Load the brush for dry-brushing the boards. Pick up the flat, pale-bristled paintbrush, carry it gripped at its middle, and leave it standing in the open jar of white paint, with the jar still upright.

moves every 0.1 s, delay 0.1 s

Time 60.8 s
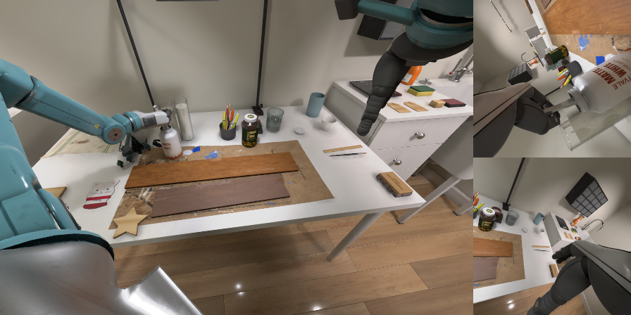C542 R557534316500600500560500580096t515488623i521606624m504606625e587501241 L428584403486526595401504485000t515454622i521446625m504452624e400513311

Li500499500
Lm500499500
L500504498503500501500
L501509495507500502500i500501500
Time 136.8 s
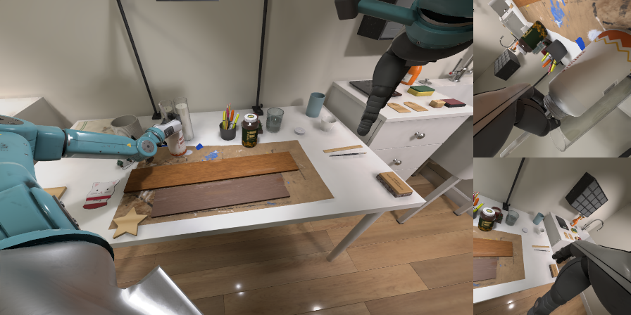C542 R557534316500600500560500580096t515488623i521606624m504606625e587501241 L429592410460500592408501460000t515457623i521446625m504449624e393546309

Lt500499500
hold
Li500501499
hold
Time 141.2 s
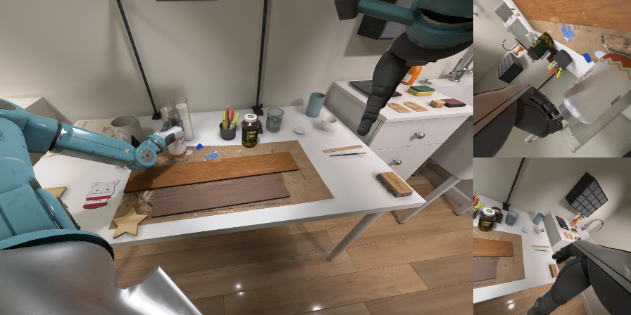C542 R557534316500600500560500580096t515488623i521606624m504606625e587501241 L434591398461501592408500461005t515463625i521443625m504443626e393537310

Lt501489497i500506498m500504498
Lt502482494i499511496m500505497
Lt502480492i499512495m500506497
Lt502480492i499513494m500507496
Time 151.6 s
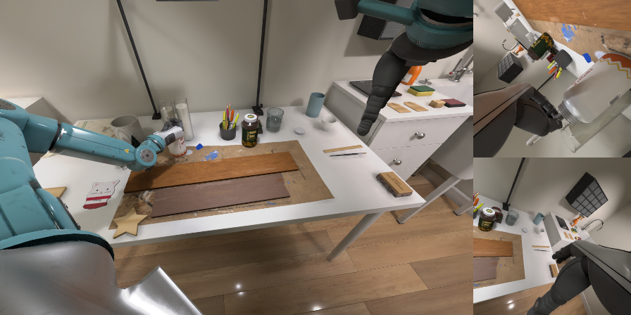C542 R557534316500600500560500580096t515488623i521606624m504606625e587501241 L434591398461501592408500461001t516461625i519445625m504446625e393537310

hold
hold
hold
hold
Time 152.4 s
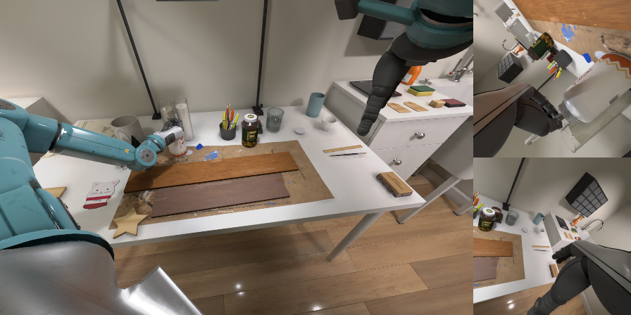C542 R557534316500600500560500580096t515488623i521606624m504606625e587501241 L434591398461501592408500461001t516461625i519445625m504446625e393537310

hold
hold
hold
hold
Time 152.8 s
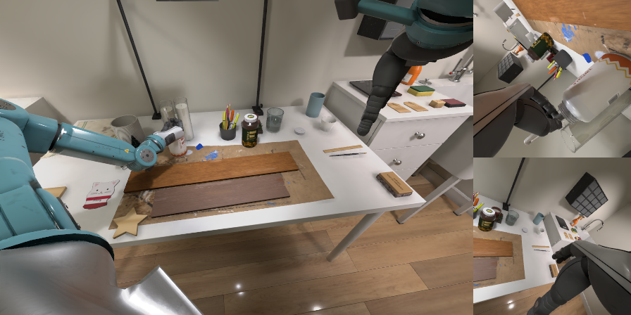C542 R557534316500600500560500580096t515488623i521606624m504606625e587501241 L434591398461501592408500461001t515461624i519445625m504446625e393537310

hold
hold
hold
hold
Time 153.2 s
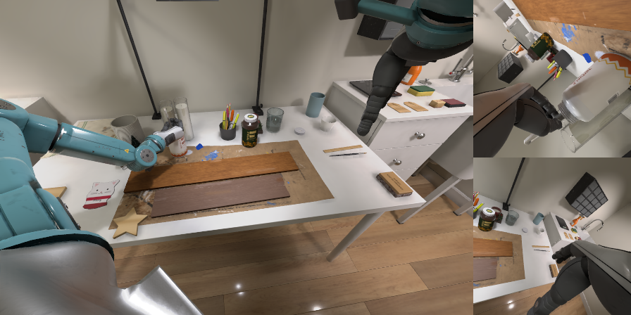C542 R557534316500600500560500580096t515488623i521606624m504606625e587501241 L434591398461501592408500461001t515461624i519445625m504445625e393537310

hold
hold
L500497502497500498500t500481492
L499493505494500495500
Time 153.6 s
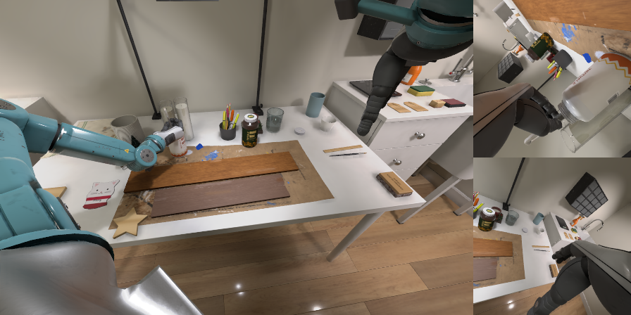C542 R557534316500600500560500580096t515488623i521606624m504606625e587501241 L434591398461501592408500461001t515461624i519445625m504446625e393537310

L498488506492500495500
L499486506490500496500
L502485506490500501500
L505485506492499507500e511471504
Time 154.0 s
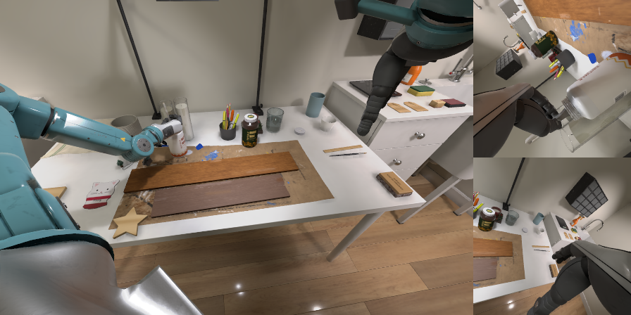C542 R557534316500600500560500580096t515488623i521606624m504606625e587501241 L433588400461513591408501461001t514461624i519445625m504445625e395527311

L508489505493499512500e513476506
L510494504493500514500
L510498504494500515500
L510500504494500516500
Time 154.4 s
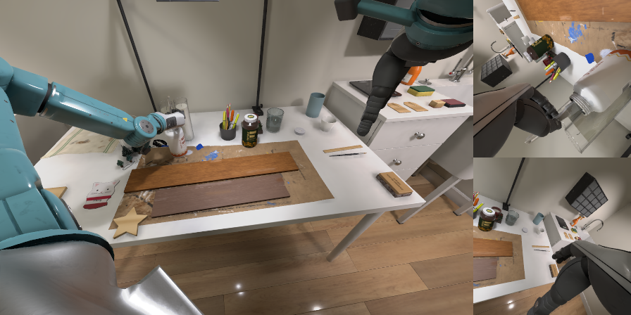C542 R557534316500600500560500580096t515488623i521606624m504606625e587501241 L436583403458518589410483461001t514461624i519445625m504445625e400517313

L510502504494500515500
L509503504494501514500
L507503503495500511500
L506502502496500508500
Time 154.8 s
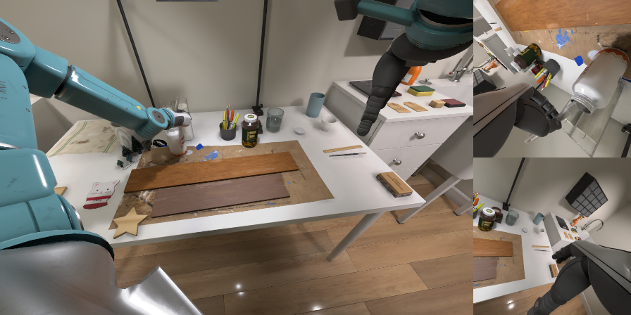C542 R557534316500600500560500580096t515488623i521606624m504606625e587501241 L440584404455516588416461464001t514461624i519445625m504445626e410510318

L504502501498500506500
L502501501499500504500
hold
L500501500499500500500
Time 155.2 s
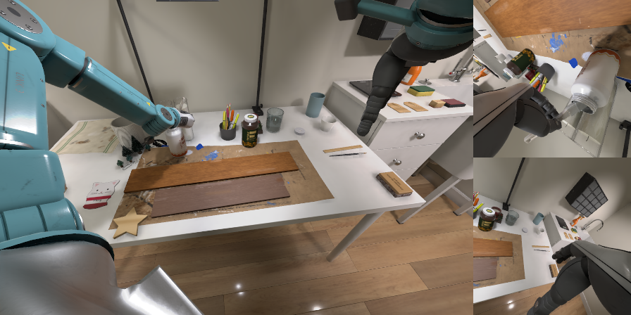C542 R557534316500600500560500580096t515488623i521606624m504606625e587501241 L442585405453515587420451465001t514461624i519445625m504445626e417507321

hold
hold
hold
hold
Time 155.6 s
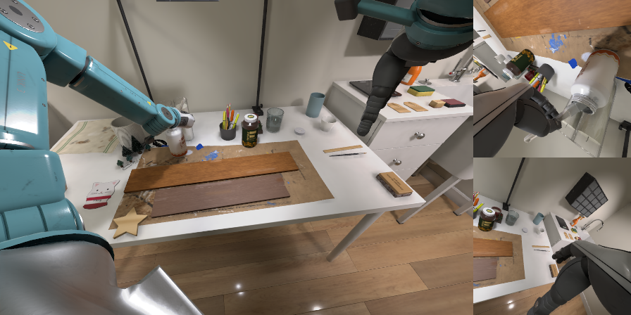C542 R557534316500600500560500580096t515488623i521606624m504606625e588501241 L442585405453515587420451465001t514461624i519445625m504445626e417507321

hold
hold
hold
hold
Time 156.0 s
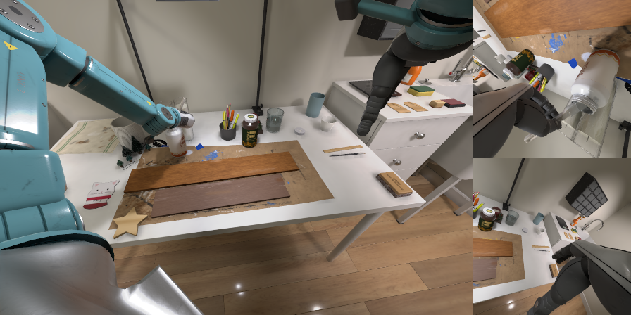C542 R557534316500600500560500580096t515488623i521606624m504606625e588501241 L442585405453515587420451465001t514461624i519445625m504445626e417507321

hold
hold
hold
hold
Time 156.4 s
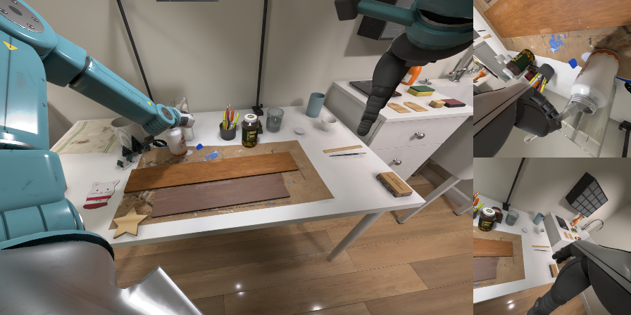C542 R557534316500600500560500580096t515488623i521606624m504606625e588501241 L442585405453515587420451465001t514461624i519445625m504445626e417507321

hold
hold
hold
hold
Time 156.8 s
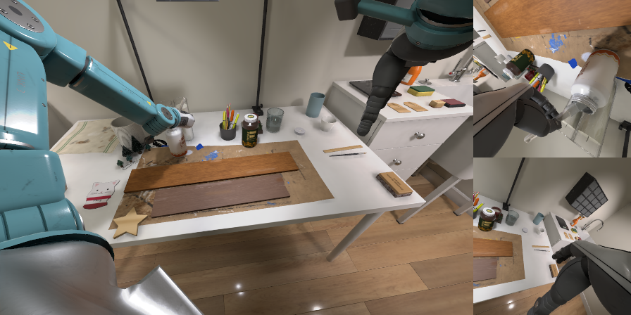C542 R557534316500600500560500580096t515488623i521606624m504606625e588501241 L442585405453515587420451465001t514461624i519445625m504445626e417507321

hold
hold
hold
Lt501490497i501507498m500503499
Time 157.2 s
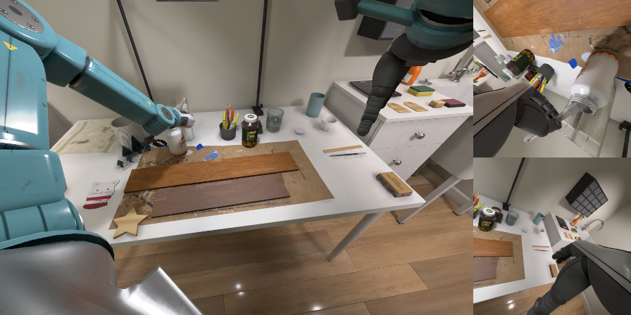C542 R557534316500600500560500580096t515488623i521606624m504606625e588501241 L442585405453515587420451465001t514461624i519445625m504445626e417507321

Lt501500500i500501500m500501500
Lt500501500i500499500m500499500
Lt500501500i499498500m500498500
Lt500501499i499498499m500497499
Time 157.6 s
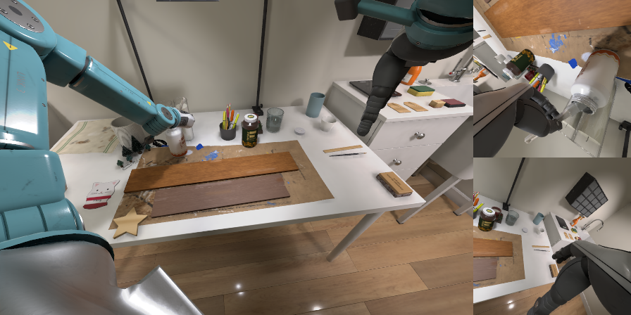C542 R557534316500600500560500580096t515488623i521606624m504606625e588501241 L442585405453515587420451465004t514463625i519444626m504444626e417507321

Lt500502500i499497500m500497500
Lt500506500i501494500m500495500
hold
Lt501504500i502497500
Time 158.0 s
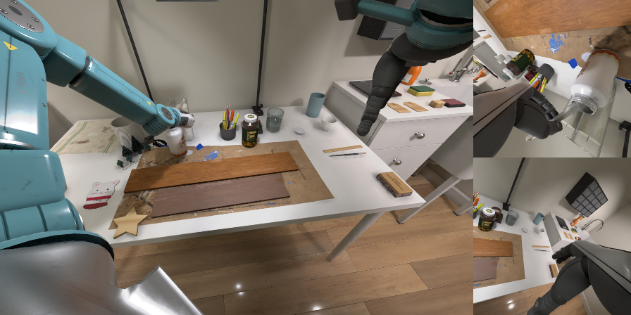C542 R557534316500600500560500580096t515488623i521606624m504606625e588501241 L442585405453515587420451465009t514465624i519441625m504441626e417507321

Lt501501500
hold
hold
hold
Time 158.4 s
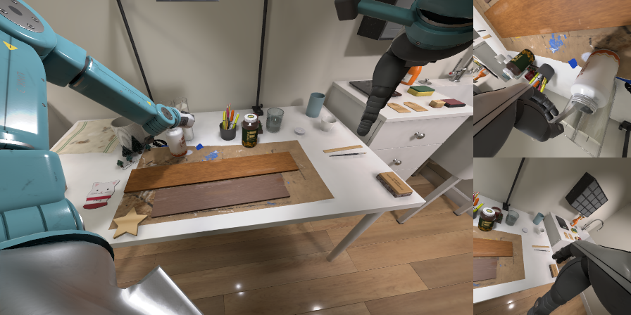C542 R557534316500600500560500580096t515488623i521606624m504606625e588501241 L442585405453515587420451465016t515469625i521438625m504438626e417507321

hold
hold
hold
hold
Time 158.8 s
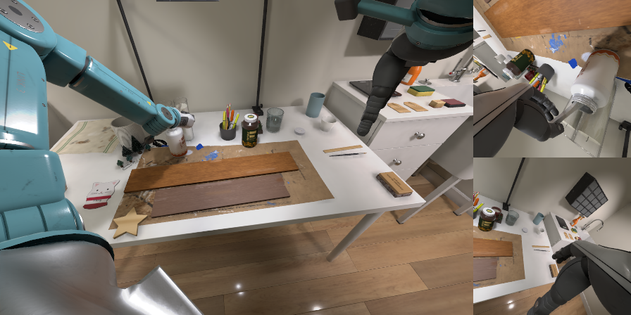C542 R557534316500600500560500580096t515488623i521606624m504606625e588501241 L442585405453515587420451465016t515469625i521438625m504438626e417507321

hold
hold
hold
hold
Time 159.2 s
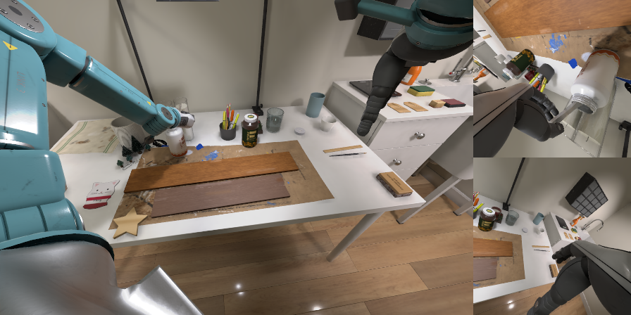C542 R557534316500600500560500580096t515488623i521606624m504606625e588501241 L442585405453515587420451465016t515469625i521438625m504438626e417507321

hold
hold
hold
hold
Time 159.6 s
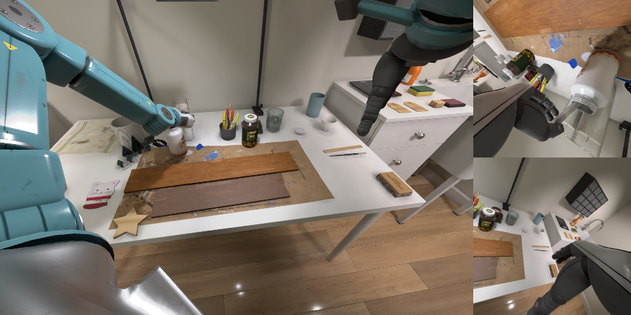C542 R557534316500600500560500580096t515488623i521606624m504606625e588501241 L442585405453515587420451465016t515469625i521438625m504438626e417507321

hold
hold
hold
hold
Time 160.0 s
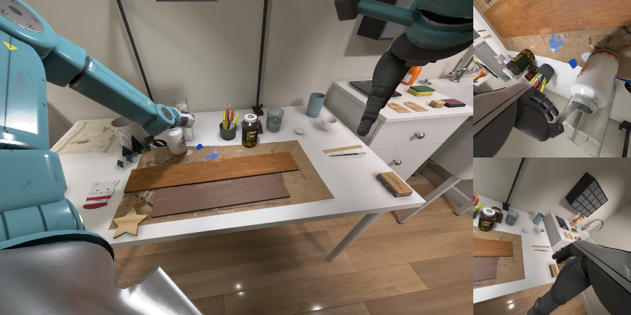C542 R557534316500600500560500580096t515488623i521606624m504606625e588501241 L442585405453515587420451465016t515469625i521438625m504438626e417507321

hold
hold
hold
hold
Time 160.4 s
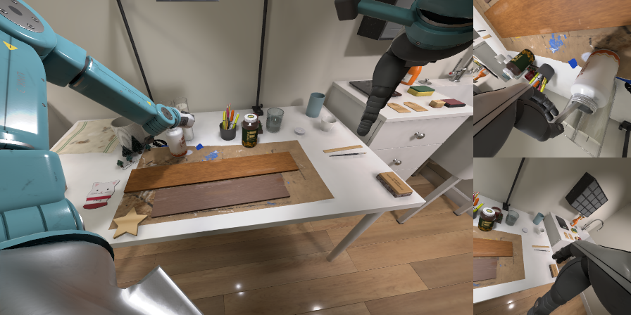C542 R557534316500600500560500580096t515488623i521606624m504606625e588501241 L442585405453515587420451465016t515469625i521438625m504438626e417507321

hold
hold
hold
hold
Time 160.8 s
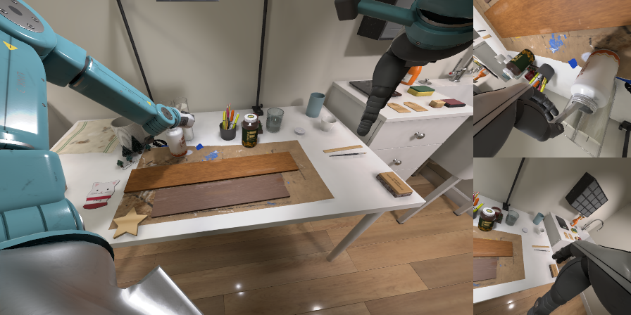C542 R557534316500600500560500580096t515488623i521606624m504606625e588501241 L442585405453515587420451465016t515469625i521438625m504438626e417507321

hold
hold
hold
hold
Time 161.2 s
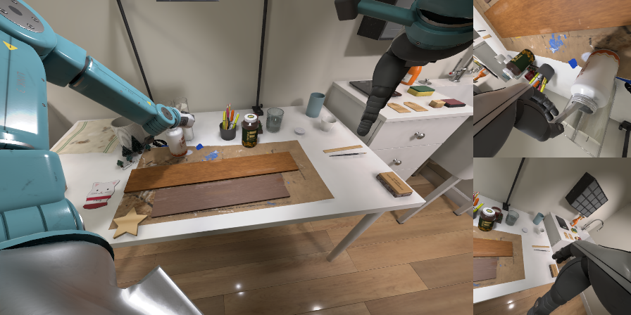C542 R557534316500600500560500580096t515488623i521606624m504606625e588501241 L442585405453515587420451465016t515469625i521438625m504438626e417507321

Lt500504500i500496500m501496499
Lt500510500i500491500m501490499
Lt500515500i500486500m500486500
Lt500513500i500487500m500487500
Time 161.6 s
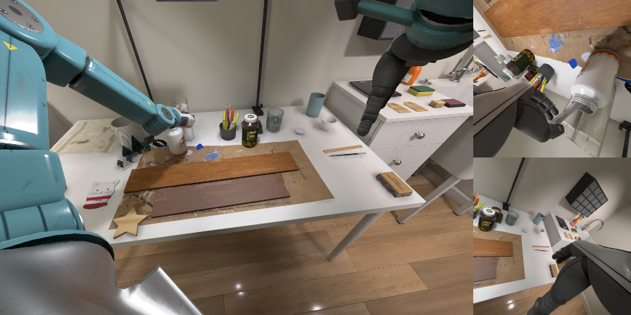C542 R557534316500600500560500580096t515488623i521606624m504606625e588501241 L442585405453515587420451465023t515472625i521434625m504434625e417507321

hold
hold
Lm500499500
hold
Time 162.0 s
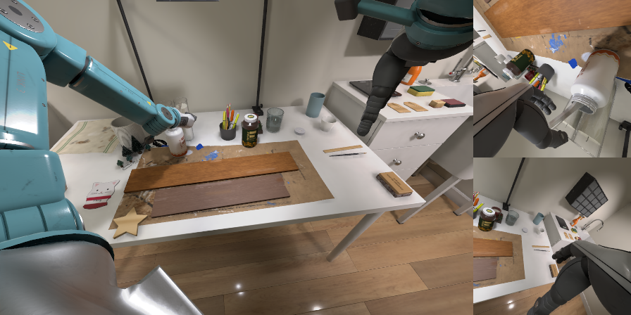C542 R557534316500600500560500580096t515488623i521606624m504606625e588501241 L442585405453515587420451465048t515484625i521422625m504422625e417507321

hold
hold
L501499499
L502499496
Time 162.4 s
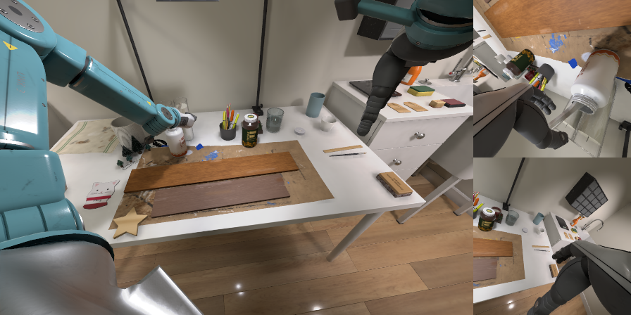C542 R557534316500600500560500580096t515488623i521606624m504606625e588501241 L442585405453515587420451465048t515485625i521421625m504421625e417507321

L504498491
L508497485e504492498
L511496479e506488497
L514493474
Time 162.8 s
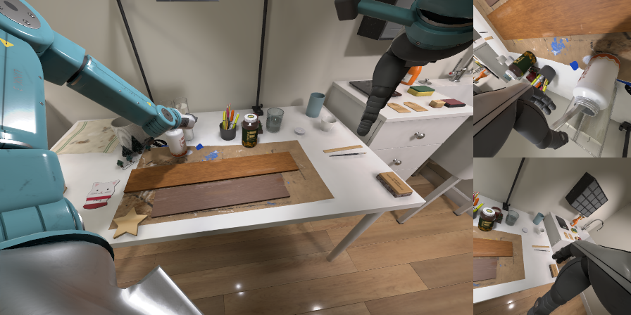C542 R557534316500600500560500580096t515488623i521606624m504606625e588501241 L444584401453515587420451466048t515485625i521421625m504421625e418505320

L516491470
L517486468
L516482469
L514481473
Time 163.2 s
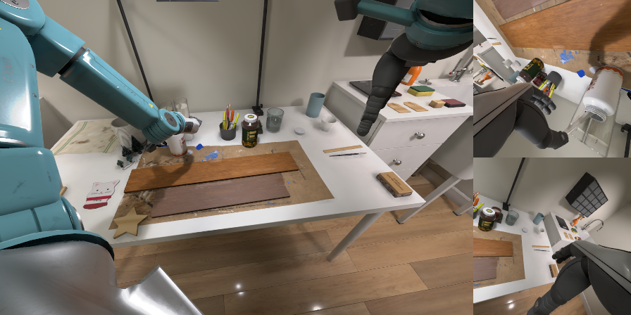C542 R557535316500600500560500580096t515488623i521606624m504606625e588501241 L450580389453515587420451466048t515485625i521421625m504421625e420499318

L512483478e496490491
L508487485e494495493
L504492491
hold
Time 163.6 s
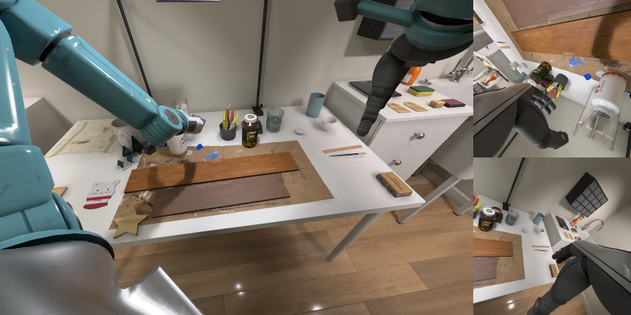C542 R556535317500600500560500580096t515488623i521606624m504606625e587501241 L455573380453515587420451466048t515485625i521421625m504421625e419494314

hold
hold
L500500500
hold
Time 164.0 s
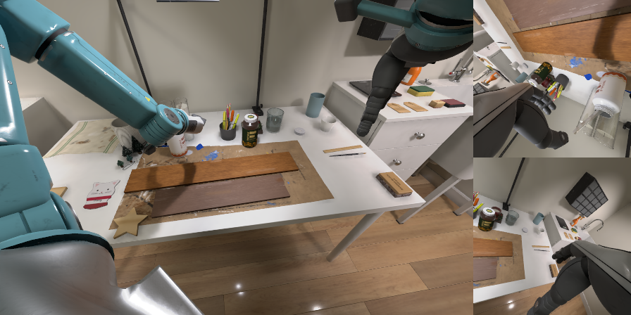C542 R557535317500600500560500580096t515488623i521606624m504606625e588501241 L456573379453515587420451465048t515485625i521421625m504421625e419494313

hold
hold
hold
hold
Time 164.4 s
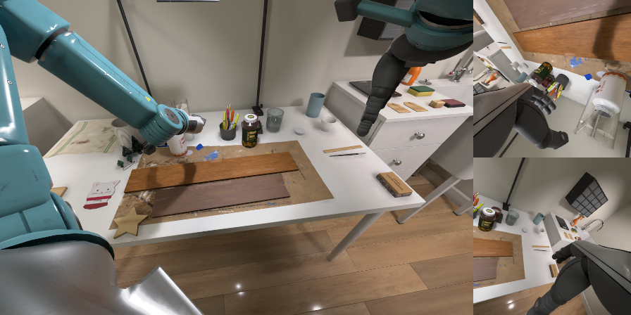C542 R557535317500600500560500580096t515488623i521606624m504606625e588501241 L456573379453515587420451465048t515485625i521421625m504421625e419494313

hold
hold
hold
hold
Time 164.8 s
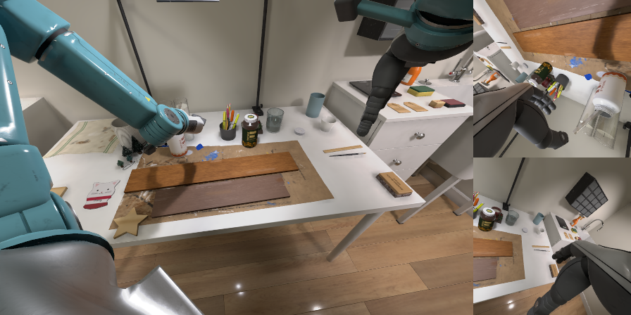C542 R557535317500600500560500580096t515488623i521606624m504606625e588501241 L456573379453515587420451465048t515485625i521421625m504421625e420494313

hold
hold
hold
hold
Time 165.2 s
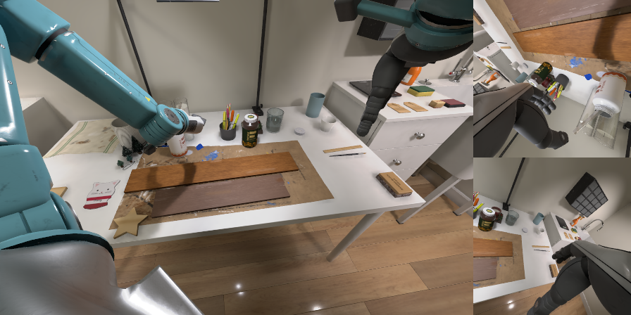C542 R557535317500600500560500580096t515488623i521606624m504606625e588501241 L456573379453515587420451465048t515485625i521421625m504421625e420494313

hold
hold
hold
hold
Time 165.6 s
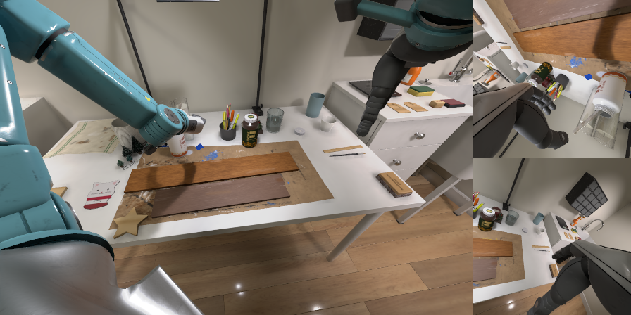C542 R557535317500600500560500580096t515488623i521606624m504606625e588501241 L456573379453515587420451465048t515485625i521421625m504421625e419494313

done
